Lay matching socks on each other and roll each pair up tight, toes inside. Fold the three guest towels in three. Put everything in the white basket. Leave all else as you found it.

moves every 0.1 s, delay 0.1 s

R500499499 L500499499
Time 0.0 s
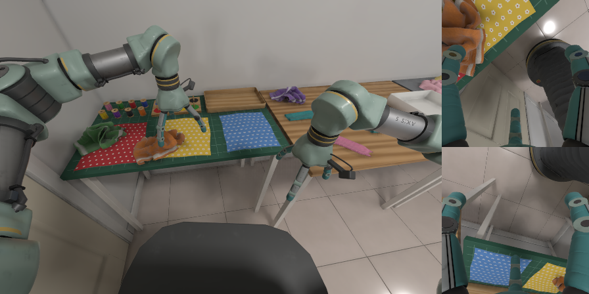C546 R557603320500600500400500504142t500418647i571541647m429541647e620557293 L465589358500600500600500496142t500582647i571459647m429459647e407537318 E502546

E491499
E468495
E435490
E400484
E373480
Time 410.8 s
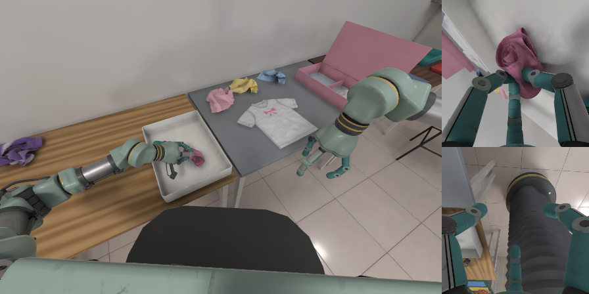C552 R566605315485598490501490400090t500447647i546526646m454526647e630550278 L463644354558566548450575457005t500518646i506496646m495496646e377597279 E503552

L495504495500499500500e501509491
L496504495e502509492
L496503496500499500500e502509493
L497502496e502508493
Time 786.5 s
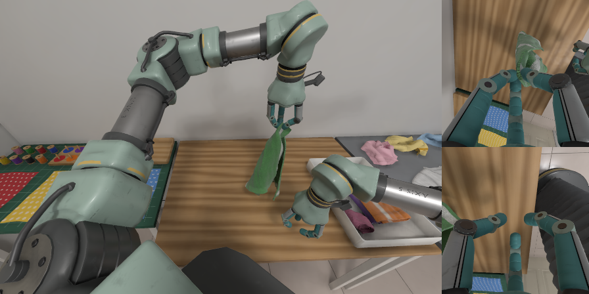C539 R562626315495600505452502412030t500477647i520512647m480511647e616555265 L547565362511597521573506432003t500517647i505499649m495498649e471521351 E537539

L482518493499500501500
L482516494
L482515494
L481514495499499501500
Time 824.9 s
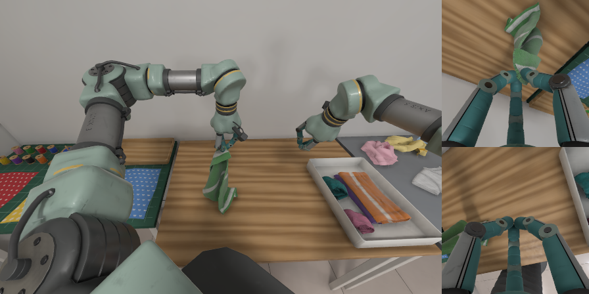C539 R577590369492591540560537429002t500488646i507503647m493501647e599537276 L507590367500599514450512414002t500517647i504499648m494498649e437534351 E537539

Rt500504500i499499500m502500500
Rt500505500
Rt500501499i499500499m502499499
Rt500504497i495497496m506496496
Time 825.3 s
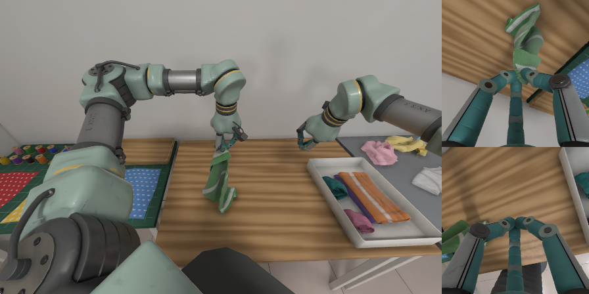C539 R577590369492591540560537429000t500491648i507504647m493503648e599537276 L507590367500599514450512414002t500517647i504499648m494498649e437534351 E537539

Rt500505497
Rt500505498i495496497
Ri495497498
hold
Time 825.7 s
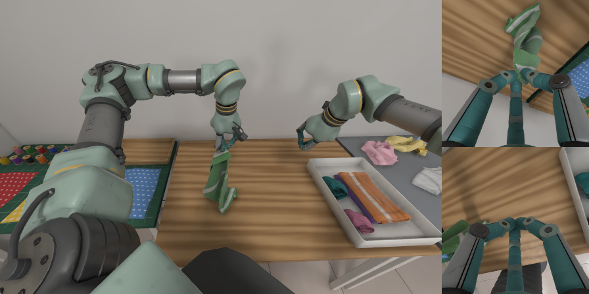C539 R577590369492591540560537429000t500492647i507503646m493502647e599537276 L507590367500599514450512414002t500517647i504499648m494498649e437534351 E537539

hold
hold
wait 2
R497501496500499500500t500503498i496497497m504497497 L498499498
R493504493t500498499i501500499m499501499 L496499498
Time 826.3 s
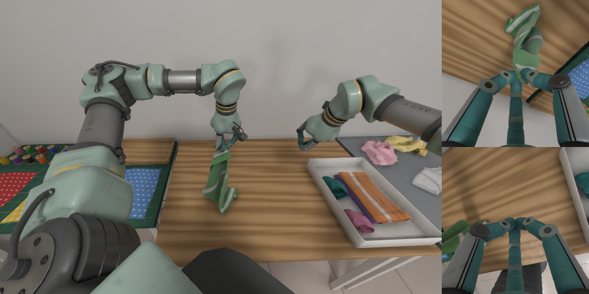C539 R577590369492591540560537429000t500492647i506503647m493503647e599537276 L507590367500599514450512414002t500517647i504499648m494498649e437534351 E537539

R488509490500498501500t500492500i508504500m492504500 L494500498
R485513488500497501500t500491500i510506500m490506500 L492501498
R481516486500496502500 L491502498500499499500
R478518485500496502500 L490503498
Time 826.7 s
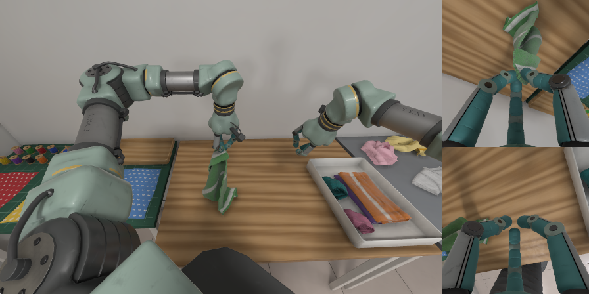C539 R573594367490591540561537430014t500484646i513507646m487506647e600538276 L505591367500599514450512414002t500517647i504499648m494498649e435534351 E537539

R477519484499496502500m498502500 L489504498
R476520484499496502500m500501500 L488504498500499499500
R476520484499495501500 L488504498500499499500
R476520484500495501500i499500500m501500500 L488504498500499498500
